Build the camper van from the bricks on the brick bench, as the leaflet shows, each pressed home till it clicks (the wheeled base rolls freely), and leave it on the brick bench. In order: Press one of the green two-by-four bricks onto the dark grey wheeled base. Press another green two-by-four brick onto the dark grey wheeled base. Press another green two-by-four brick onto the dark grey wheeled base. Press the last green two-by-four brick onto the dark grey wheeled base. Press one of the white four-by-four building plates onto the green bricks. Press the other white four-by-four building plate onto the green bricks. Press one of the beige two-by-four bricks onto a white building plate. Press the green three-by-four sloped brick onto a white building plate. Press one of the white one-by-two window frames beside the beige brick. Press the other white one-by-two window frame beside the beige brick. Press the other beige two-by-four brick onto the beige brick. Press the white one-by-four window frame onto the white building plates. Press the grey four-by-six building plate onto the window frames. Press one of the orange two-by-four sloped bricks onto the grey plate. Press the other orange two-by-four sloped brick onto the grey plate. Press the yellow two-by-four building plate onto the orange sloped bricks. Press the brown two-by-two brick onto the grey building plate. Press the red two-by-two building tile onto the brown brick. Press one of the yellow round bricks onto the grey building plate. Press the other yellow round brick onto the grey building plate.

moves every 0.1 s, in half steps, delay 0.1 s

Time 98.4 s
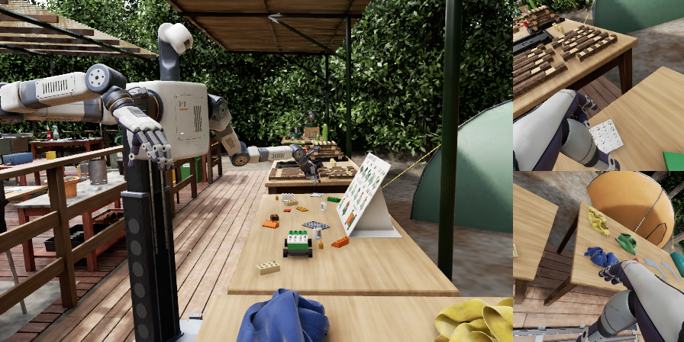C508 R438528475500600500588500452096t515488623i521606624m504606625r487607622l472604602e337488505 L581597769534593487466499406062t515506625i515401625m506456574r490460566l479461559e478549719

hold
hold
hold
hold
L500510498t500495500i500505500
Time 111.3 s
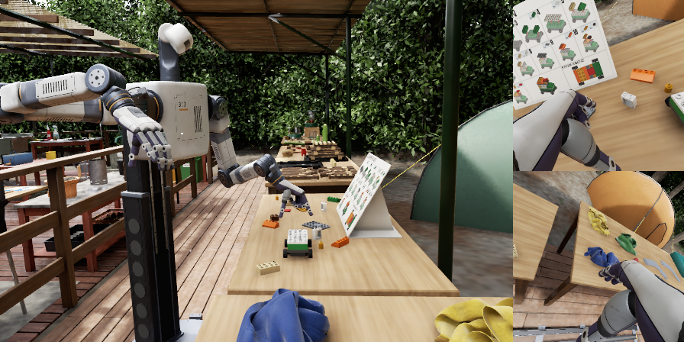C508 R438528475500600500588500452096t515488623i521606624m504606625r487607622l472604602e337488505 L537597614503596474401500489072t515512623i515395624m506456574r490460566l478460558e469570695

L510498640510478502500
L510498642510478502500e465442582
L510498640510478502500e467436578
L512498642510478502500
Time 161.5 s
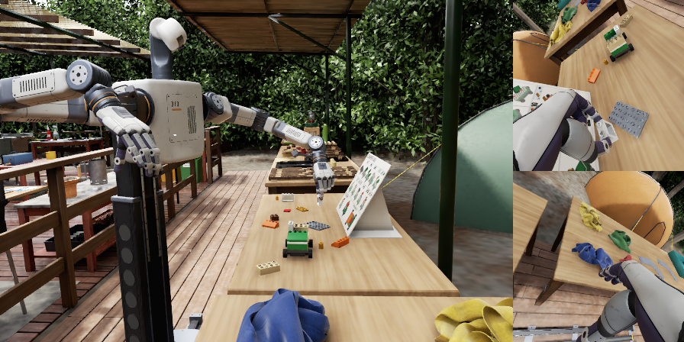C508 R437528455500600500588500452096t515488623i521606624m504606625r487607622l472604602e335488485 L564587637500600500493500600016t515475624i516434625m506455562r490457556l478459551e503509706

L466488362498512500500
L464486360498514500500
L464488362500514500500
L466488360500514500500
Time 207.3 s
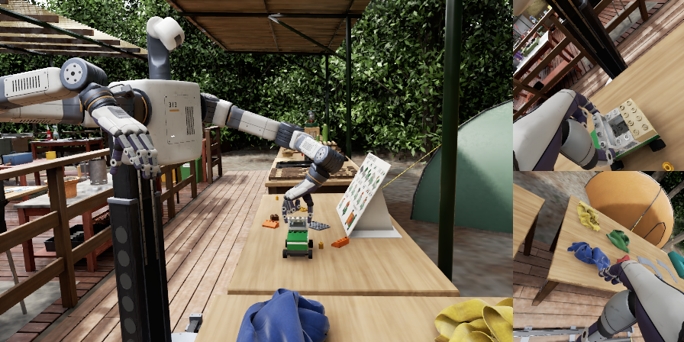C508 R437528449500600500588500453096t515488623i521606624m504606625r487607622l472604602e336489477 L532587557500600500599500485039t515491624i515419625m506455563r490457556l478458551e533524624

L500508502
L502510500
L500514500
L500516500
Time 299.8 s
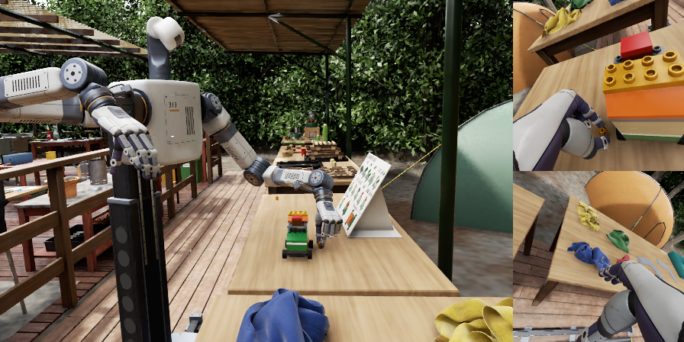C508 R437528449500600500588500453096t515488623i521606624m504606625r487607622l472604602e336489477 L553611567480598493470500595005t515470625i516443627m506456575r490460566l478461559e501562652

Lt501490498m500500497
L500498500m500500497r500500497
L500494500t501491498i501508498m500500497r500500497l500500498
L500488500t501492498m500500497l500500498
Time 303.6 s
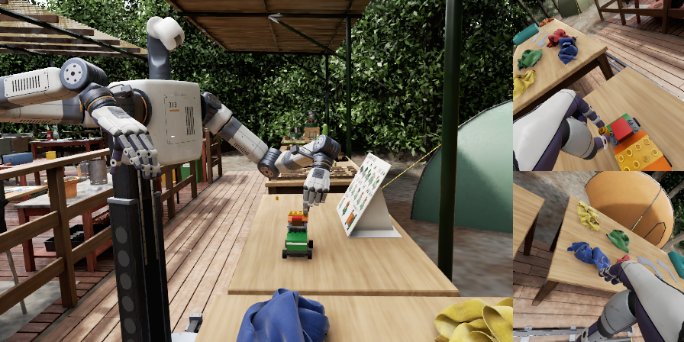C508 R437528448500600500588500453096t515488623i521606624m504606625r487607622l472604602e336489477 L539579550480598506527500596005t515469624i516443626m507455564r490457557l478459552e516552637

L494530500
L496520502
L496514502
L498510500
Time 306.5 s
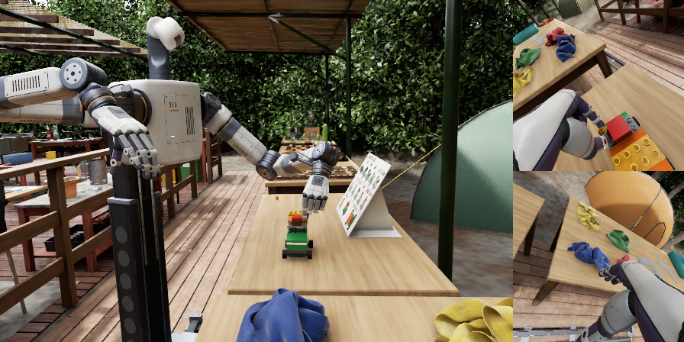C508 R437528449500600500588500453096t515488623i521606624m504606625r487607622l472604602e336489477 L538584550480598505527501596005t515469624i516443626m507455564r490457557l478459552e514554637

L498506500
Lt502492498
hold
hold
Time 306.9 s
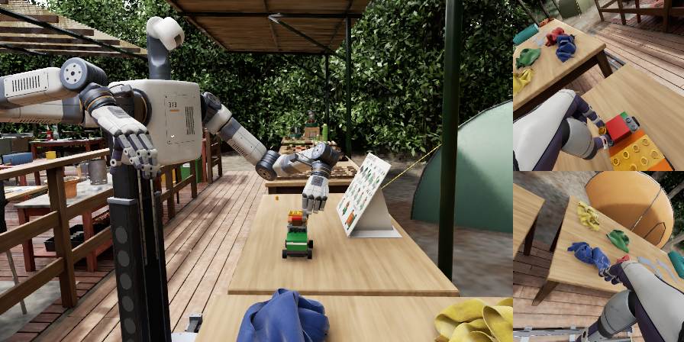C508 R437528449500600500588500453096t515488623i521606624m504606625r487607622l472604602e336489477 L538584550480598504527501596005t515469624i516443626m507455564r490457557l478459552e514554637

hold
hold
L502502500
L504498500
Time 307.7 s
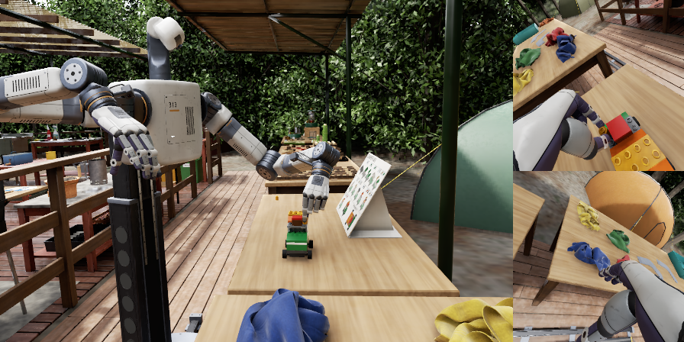C508 R437528449500600500588500453096t515488623i521606624m504606625r487607622l472604602e336489477 L538584550480598505527501596005t516469624i516443626m507455564r490457557l478459552e514554637

L496504502
L496508500
hold
L498504500
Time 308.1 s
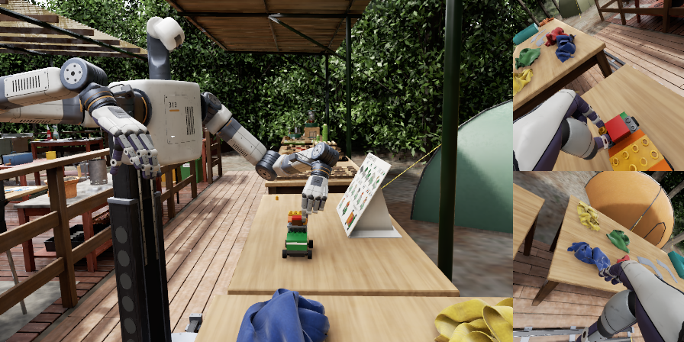C508 R437528449500600500588500453096t515488623i521606624m504606625r487607622l472604602e336489477 L538585550480598505527501596005t516469624i516443626m507455564r490457557l478459552e514554637

hold
hold
hold
hold
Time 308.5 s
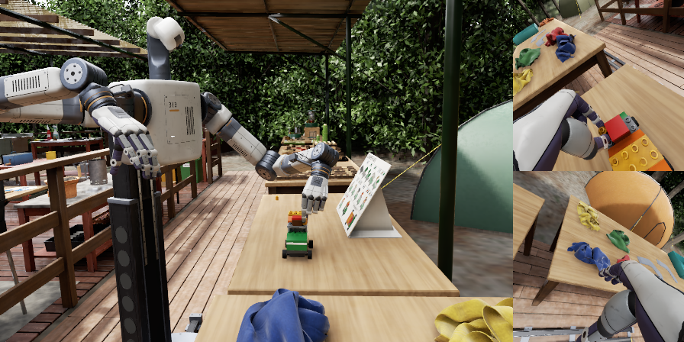C508 R437528449500600500588500453096t515488623i521606624m504606625r487607622l472604602e336489477 L538585550480598505527501596005t516469624i516443626m507455564r490457557l478459552e514554637

L498504500t501488496i502513495
L498506500t502483495i503517493
L498508500i503518493
L498508500i503517493m500500499
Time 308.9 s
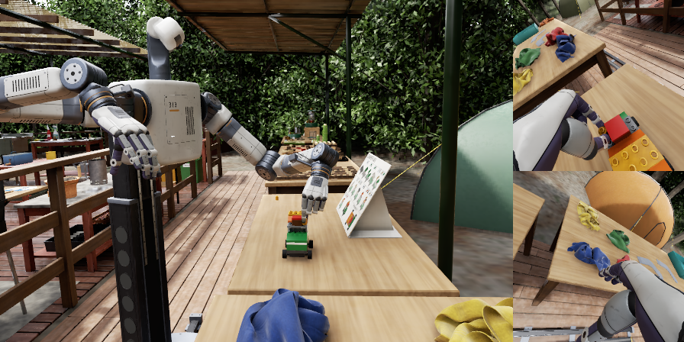C508 R437528449500600500588500453096t515488623i521606624m504606625r487607622l472604602e336489477 L538585550480598504527501596004t516468624i516444626m507455564r490457557l478459552e514554637

Lr500499499l500500499
L498508500
hold
L498508500
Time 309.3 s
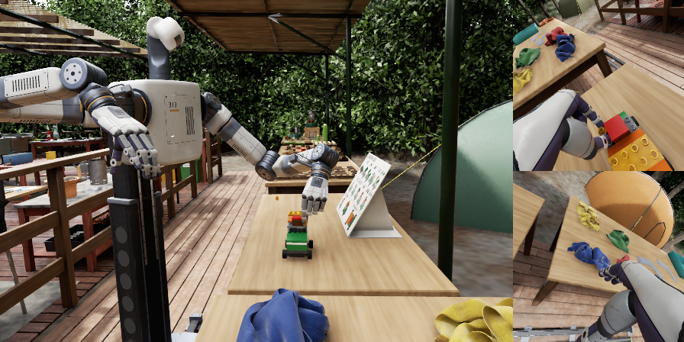C508 R437528449500600500588500453096t515488623i521606624m504606625r487607622l472604602e336489477 L538585550480598504527501596004t516469624i516444626m507455563r490457556l478459551e514554637

L498508502
hold
L498508502
L498510500
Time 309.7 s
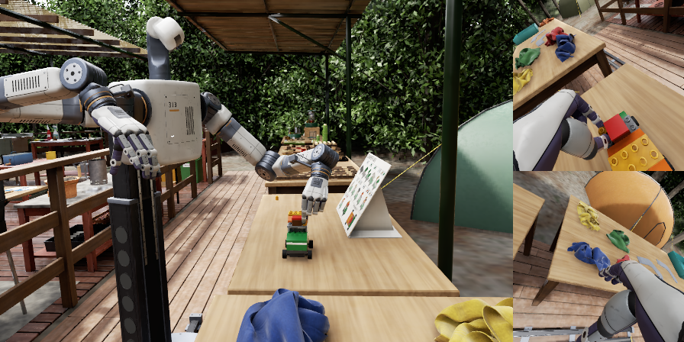C508 R437528449500600500588500453096t515488623i521606624m504606625r487607622l472604602e336489477 L538586550480598504527501596004t516469624i516444625m507455563r490457556l478459551e514554637

hold
hold
hold
L500500502t501490497i502509497
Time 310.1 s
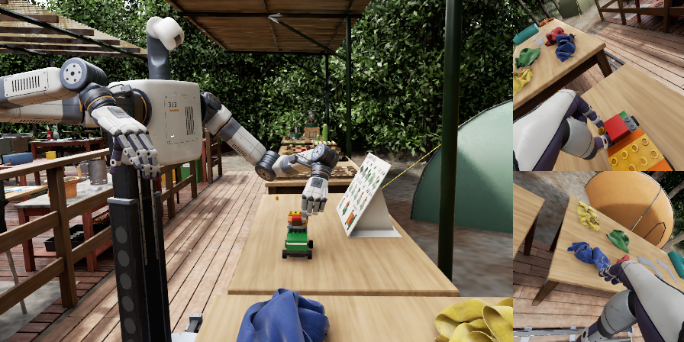C508 R437528449500600500588500453096t515488623i521606624m504606625r487607622l472604602e336489477 L538586550480598504527501596004t516469624i516444625m507455563r490457556l478459551e514554637

L498498504t500499500i500501500
L498498504t500502500i500498500
L498494502t500504500i499497500
L498484500t500508500i499489499m500500502r500501502l500501501
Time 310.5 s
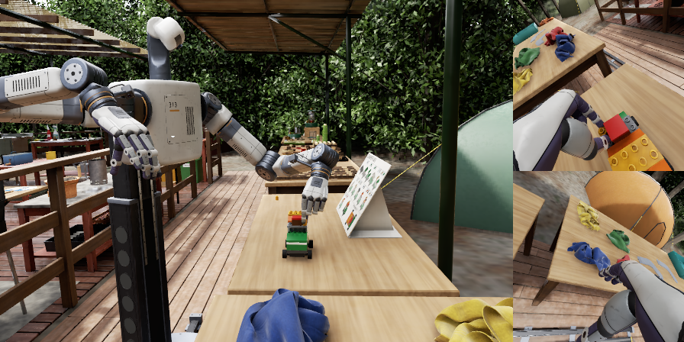C508 R437528449500600500588500453096t515488623i521606624m504606625r487607622l472604602e336489477 L538585550480598505527501596007t515471624i516442626m507455563r490457556l478459551e514554637

L500472498t500508500i499488499m500502504r500502503l500501503
L502466500t500503500i500492500m500501508r500502507l501502506
L502468500t500499500m500501504r500500505
L500480500m500500506r500501503l501500502
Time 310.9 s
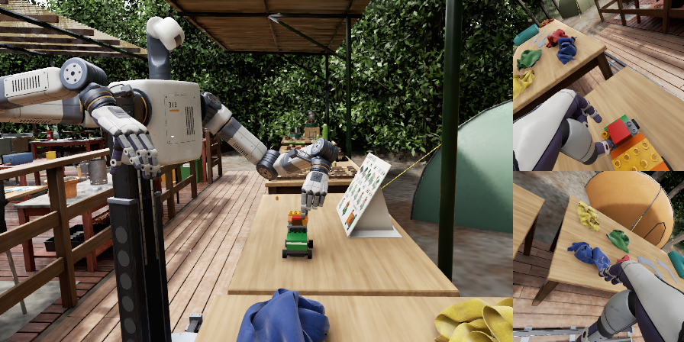C508 R437528449500600500588500453096t515488623i521606624m504606625r487607622l472604602e336489477 L538580550480598505527501596018t515477624i515431625m507456568r490459561l478460555e515553637

Li500501500m499500505r500500502l500500502
Lm500501503r500500502
L500500500m500500502r500500502
Lr500500502l500500502
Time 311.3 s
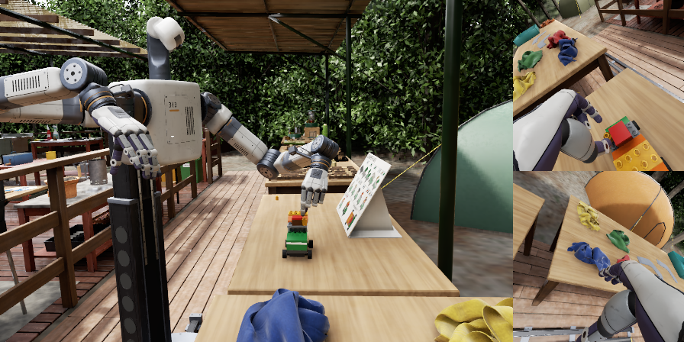C508 R437528449500600500588500453096t515488623i521606624m504606625r487607622l472604602e336489477 L537579550480598505527501596016t515475624i515431626m507457573r490459564l478461558e516553637

L500494504500498500500t500512500i500488500
L500486508500496500500r500501501
L498482528500490498500r500501501l501500501
L495488556500478496500
L493496594500464496500
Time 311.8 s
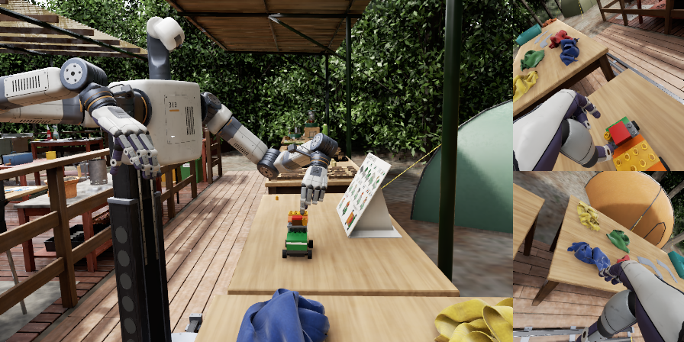C508 R437528449500600500588500453096t515488623i521606624m504606625r487607622l472604602e335489477 L537576552480598504524501597032t515486625i515420626m507457574r490460566l478461559e515552639

L492500622500452494500t500501500
L492502640500444492500
L488506644500442492500
L488508642502444492500e406462655
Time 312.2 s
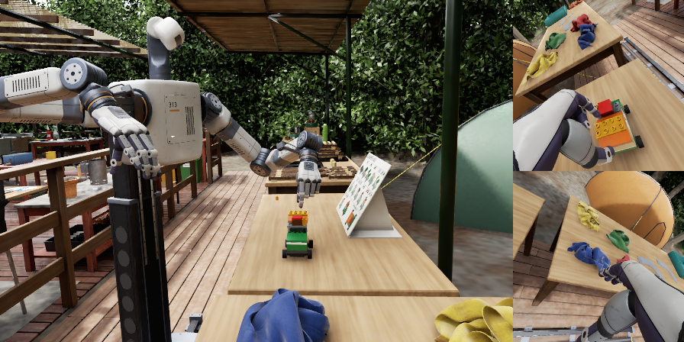C508 R437528449500600500588500453096t515488623i521606624m504606625r487607622l472604602e335489478 L536576573484599499496501600034t515488624i515419626m507457574r490460566l479461560e506553664

L490512636504446494500e406444641
L490514628504450494500e410430623
L490514618504454494500e397458591
L490514614504454496500e375504552
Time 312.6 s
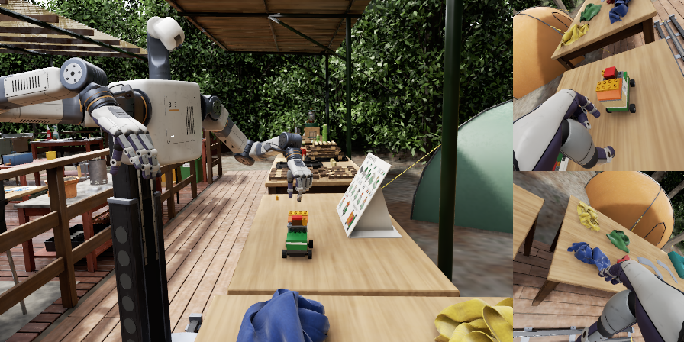C508 R437528449500600500588500453096t515488623i521606624m504606625r487607622l472604602e335488478 L534578599490599495460501592035t515488624i515419626m507457574r490460566l479461560e488543692

L490516622506450496500e354524528
L490518634506446496500e346516520
L488520644508444496500e348504510
L488520646508442496500
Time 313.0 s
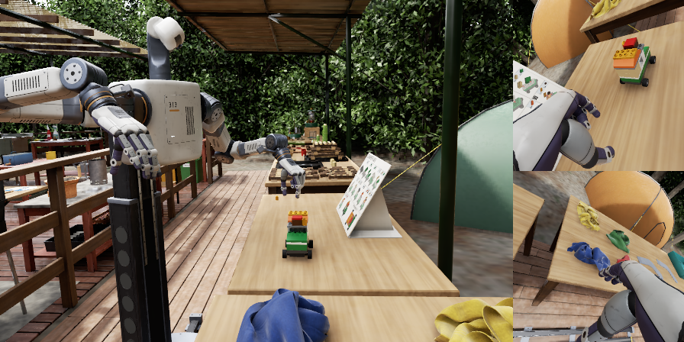C508 R437528449500600500588500453096t515488623i521606624m504606625r487607622l472604602e335489478 L533580622496600495433501574035t515488624i515419626m507457574r490460566l479461560e462544701

L488520646510442496500
L488520644510440498500
L488520642510442498500
L488520642510442500500
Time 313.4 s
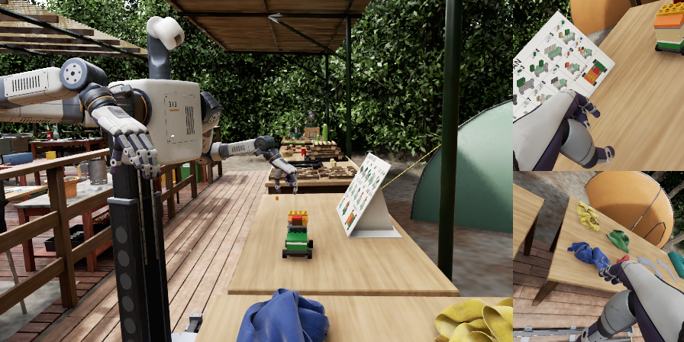C508 R437528449500600500588500453096t515488623i521606624m504606625r487607622l472604602e335488478 L531582650501600499410501543035t515488624i515419626m507457574r490460566l479461560e436544699

L488520644510442500500
L490522646508440502500
L490520642508440502500
L490520642510440502500
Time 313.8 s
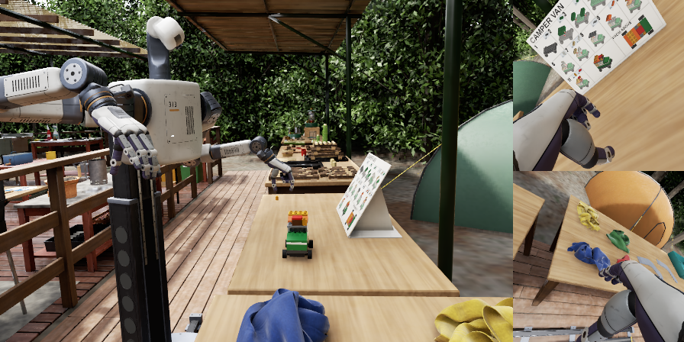C508 R437528449500600500588500453096t515488623i521606624m504606625r487607622l472604602e335488478 L529585678501600505400501506035t515488624i515419626m507457574r490460566l479461560e424545693

L488520642510442502500
L490522642508442504500
L490522642508440506500
L492522642508440506500
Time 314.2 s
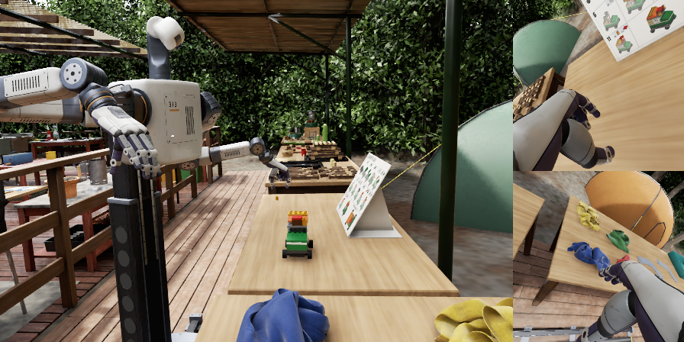C508 R437528449500600500588500453096t515488623i521606624m504606625r487607622l472604602e335488478 L527588705497599510405501469035t515488624i515419626m507457574r490460566l479461560e422549690

L490522642508442506500
L490522642508442506500
L492520636506444506500e562506519
L492520626506446508500e566500523
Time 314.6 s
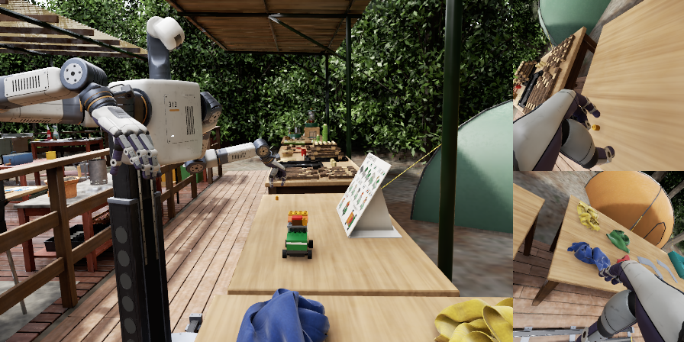C508 R437528449500600500588500453096t515488623i521606624m504606625r487607622l472604602e335488478 L525591733490599512424500435035t515488624i515419626m507457574r490460566l479461560e431552690

L493516604504456508500
L495514574502468506500
L497510540502482504500
hold
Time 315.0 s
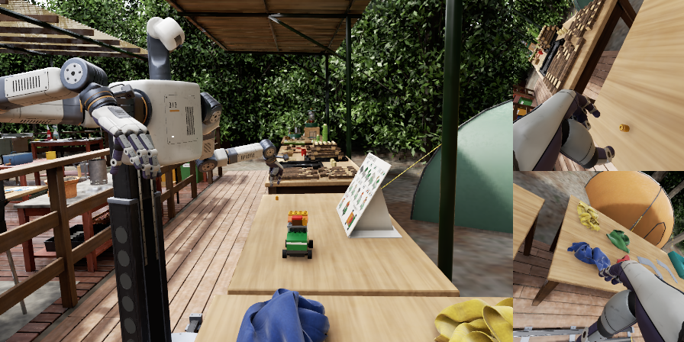C508 R437528449500600500588500453096t515488623i521606624m504606625r487607622l472604602e336489477 L523593754483598511446500416035t515488624i515419626m507457574r490460566l479461560e442551695

hold
L500502498500500500500
hold
hold
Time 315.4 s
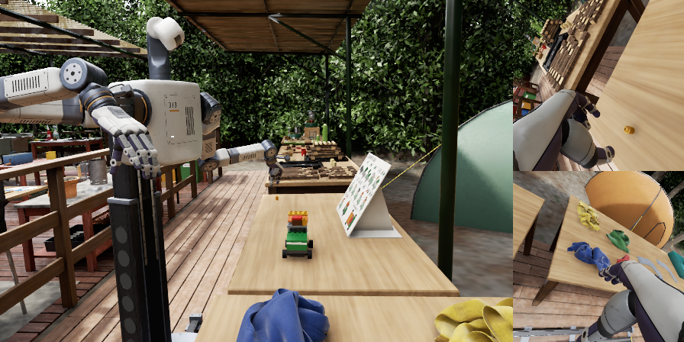C508 R437528449500600500588500453096t515488623i521606624m504606625r487607622l472604602e336489477 L523594756482598511450500414035t515488624i515419626m507457574r490460566l479461560e443551695

hold
L500502498
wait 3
L504510498t500495500i500505500
L508522496
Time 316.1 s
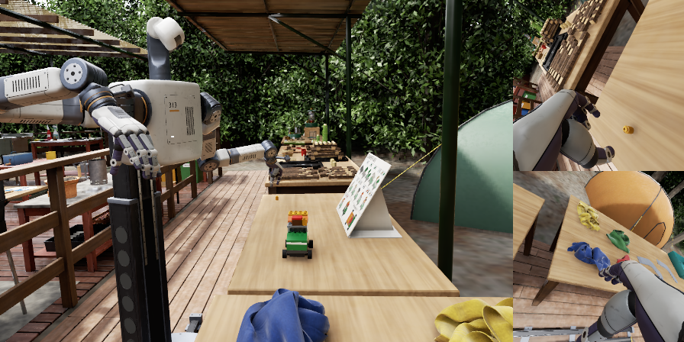C508 R437528449500600500588500453096t515488623i521606624m504606625r487607622l472604602e336489477 L523594756482598511450500414035t515488624i515419626m507457574r490460566l479461560e443551695

L512540492498500498500t500495500i500505500
L512552492t500496500i500505500
L510560494t500496500i500505500
L504558498t500496500
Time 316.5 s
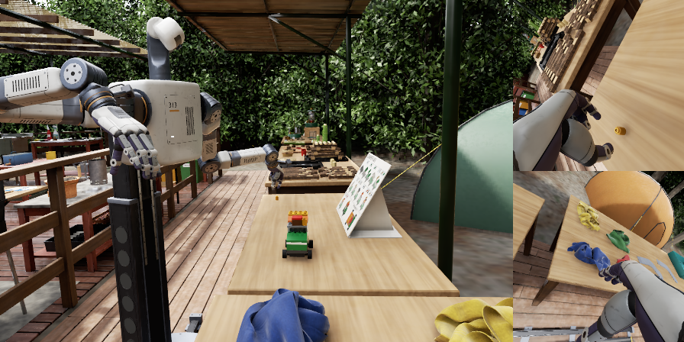C508 R437528449500600500588500453096t515488623i521606624m504606625r487607622l472604602e336489477 L525601754482598510450500414026t515482624i515425626m507457574r490460566l479461560e445553693

L502546500i500504499
L500532498t501486497i502515496m500500498r500500498l500500498
L500516500t500496499i500505499m499500500r499500500l500500499
Lt499501500i499496501m500500501l500501500
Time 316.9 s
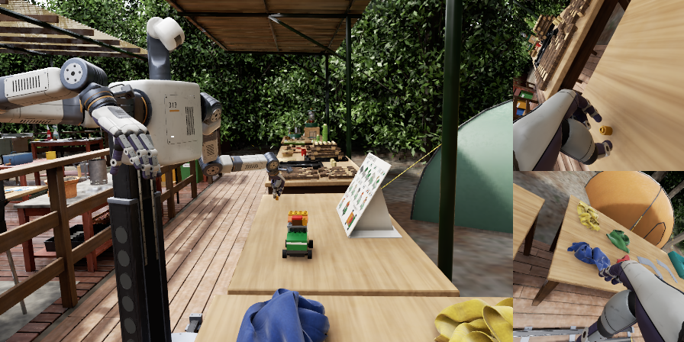C508 R437528449500600500588500453096t515488623i521606624m504606625r487607622l472604602e336489477 L526610754482598510449499414017t515477624i516433624m507457574r490460566l479461559e447556691

Lr500500501l500500501
hold
hold
hold
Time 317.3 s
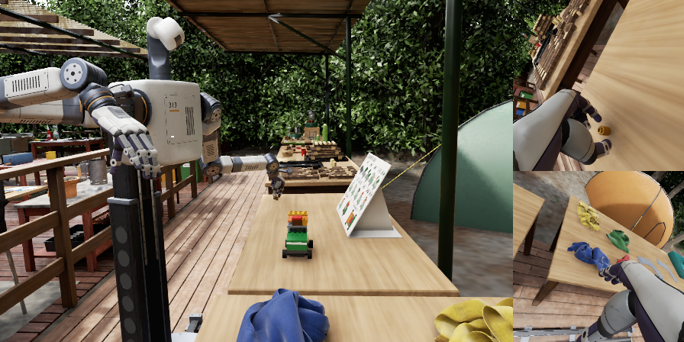C508 R437528449500600500588500453096t515488623i521606624m504606625r487607622l472604602e336489477 L525611754483598510449500414020t515478624i515429625m507457574r490460566l479461560e447556691

hold
hold
L500498500
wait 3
Lt500495500i500505500
hold
Li500505500
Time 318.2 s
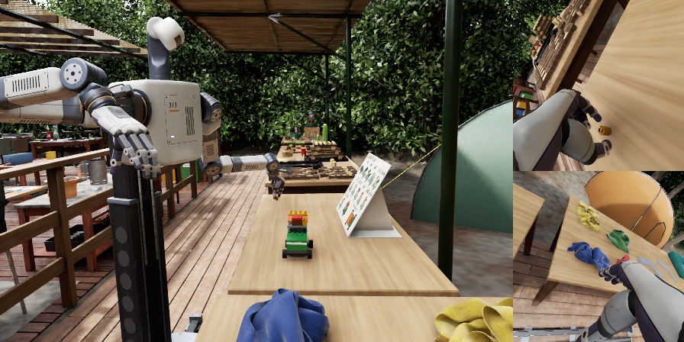C508 R437528449500600500588500453096t515488623i521606624m504606625r487607622l472604602e336489477 L525611754483598510449500414019t515477624i515429626m507457574r490460566l479461560e447556691

Lt500496500i500505500
Lt500497500i500505500
Lt500497500i500506500
Lt500496500i500506500
